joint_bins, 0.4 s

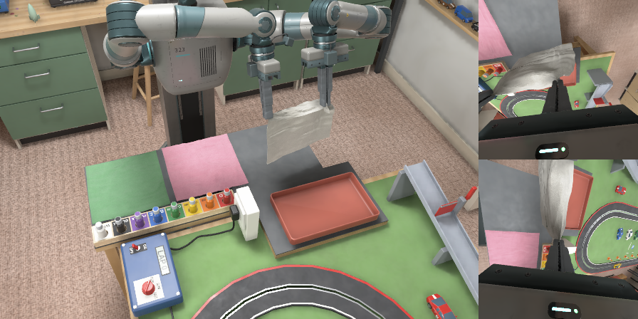R joints 132 3 -99 96 -71 80 0, 542 105 300, 37 0 -93, 93 0 37, 2. L joints 110 55 -72 118 98 -105 64, 544 293 298, 37 -1 -93, 1 100 -1, 3. Torso joints 558. Camera 1376 -290 1130, -62 23 -75, 33 94 1

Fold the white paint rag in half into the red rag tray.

127 128 127 124 127 128 125 0 127 126 127 124 126 129 125 0 128
